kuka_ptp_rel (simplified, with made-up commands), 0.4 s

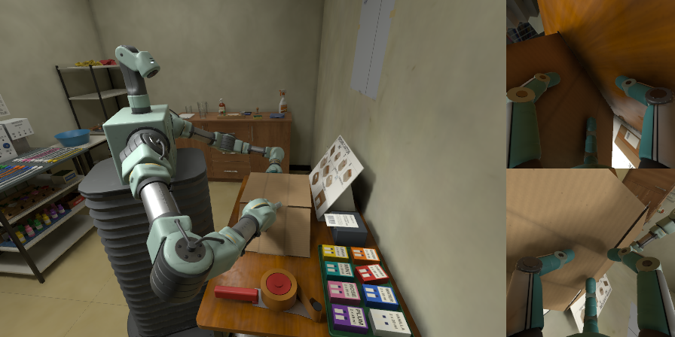R joints 38 74 -63 124 -89 31 132, 407 -198 129, 34 76 -56, 22 51 83, 57, tips 0 -36 146, 32 19 147, -32 19 147. L joints 57 18 -61 44 -96 105 43, 526 44 54, -35 -80 -49, 24 43 -87, 95, tips 0 50 147, 51 -29 147, -51 -27 147. Torso joints 348. Base. Camera 182 -881 662, 23 87 -44, 96 -27 -3

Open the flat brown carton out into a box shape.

R: PTP_REL {A1 6.66, A2 3.26, A3 -1.54, A4 1.20, A5 -13.98, A6 13.67, A7 2.82}
R: GRIP(67.7)
R: SET_thumb({thumb_x 0.0, thumb_y -0.6, thumb_z 0.1})
R: SET_index({index_x -3.9, index_y -2.7, index_z -0.9})
R: SET_middle({middle_x 3.9, middle_y -2.9, middle_z -0.9})
L: PTP_REL {A1 1.79, A2 2.46, A3 -1.32, A4 7.58, A5 -2.59, A6 -5.75, A7 -20.72}
L: GRIP(127.3)
L: SET_thumb({thumb_x 0.0, thumb_y 11.3, thumb_z -1.7})
L: SET_index({index_x -1.0, index_y 0.6, index_z -0.1})
L: SET_middle({middle_x -5.2, middle_y -3.7, middle_z -0.6})
